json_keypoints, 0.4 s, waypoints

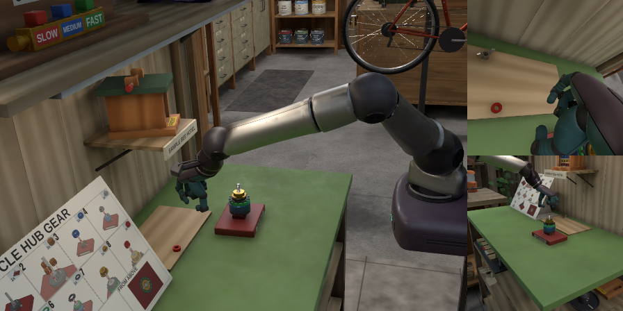R 643 186 112, 0 0 -100, 83 -55 0, 22, tips 16 21 107, 17 73 107, 6 44 73, -10 40 66, -21 39 59. Base. Camera 157 1264 770, 30 -87 -40, -95 -29 -7
{"arm": {"points": [643.4, 186.9, 231.7, 625.8, 198.0, 111.6, 660.9, 174.8, 111.7], "thumb": [16.1, 21.0, 106.8], "index": [16.8, 72.5, 107.5], "middle": [6.3, 43.7, 73.3], "ring": [-9.9, 40.0, 65.5], "little": [-21.1, 39.4, 58.9]}, "base": [0.0, 0.0, 0.000]}

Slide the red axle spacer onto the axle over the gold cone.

{"arm": {"points": [679.2, 224.7, 160.6, 662.9, 232.0, 40.6, 696.6, 217.4, 40.7], "thumb": [17.2, 23.3, 106.2], "index": [16.7, 69.9, 107.8], "middle": [6.6, 43.6, 73.1], "little": [-21.0, 38.4, 59.3]}, "base": [-0.1, 0.0, 0.000]}
